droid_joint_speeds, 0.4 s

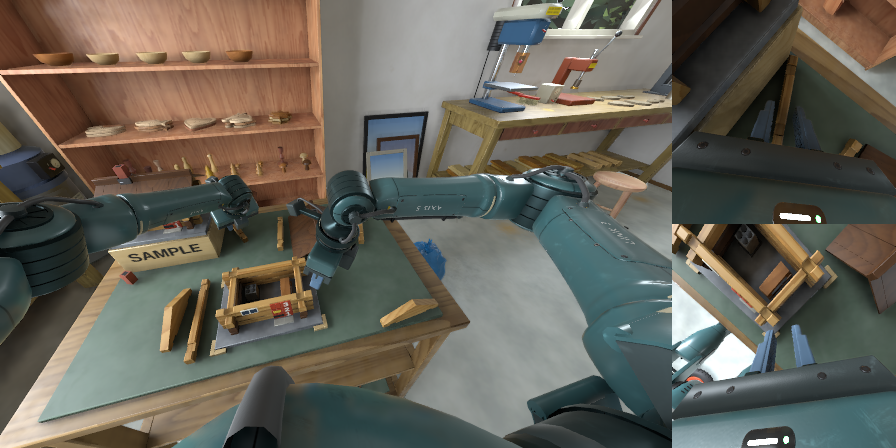R joints 83 37 -85 121 -101 80 27, 391 -58 124, 14 23 -96, 83 -55 -1, 23. L joints 89 10 -113 52 -113 61 81, 696 145 58, 52 25 -82, 43 -90 0, 27. Torso joints 362. Base. Camera 112 -21 499, 74 -19 -64, -25 -97 0

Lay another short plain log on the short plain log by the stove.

[0.00, 0.00, 0.00, 0.00, 0.00, 0.00, 0.00, 0.79, -0.06, -0.03, -0.02, -0.06, -0.04, -0.06, 0.02, 0.75, 0.000, 0.000, 0.000, 0.000]
